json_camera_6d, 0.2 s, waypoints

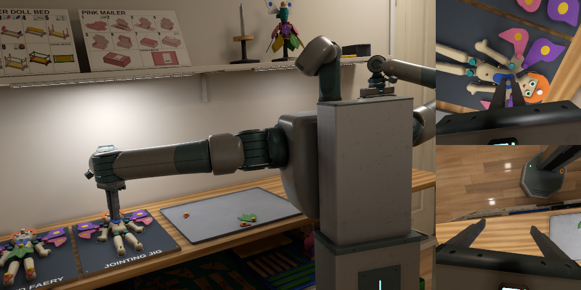R 664 -74 1503, 8 98 18, -98 11 -18, 128. L -417 291 1461, 7 98 18, -79 -6 62, 15. Base. Camera 1356, -8 -98 -18
{"right": {"position": [0.664, -0.074, 1.503], "rotation": [0.192, 0.159, -0.968, -0.978, 0.107, -0.177], "gripper": 0.128}, "left": {"position": [-0.417, 0.291, 1.461], "rotation": [-0.614, 0.185, -0.767, -0.786, -0.056, 0.616], "gripper": 0.015}, "base": [0.000, 0.000, 0.000]}

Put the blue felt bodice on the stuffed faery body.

{"right": {"position": [0.664, -0.074, 1.503], "rotation": [0.192, 0.158, -0.968, -0.978, 0.106, -0.177], "gripper": 0.128}, "left": {"position": [-0.416, 0.300, 1.463], "rotation": [-0.615, 0.185, -0.767, -0.786, -0.055, 0.616], "gripper": 0.005}, "base": [0.000, 0.000, 0.000]}
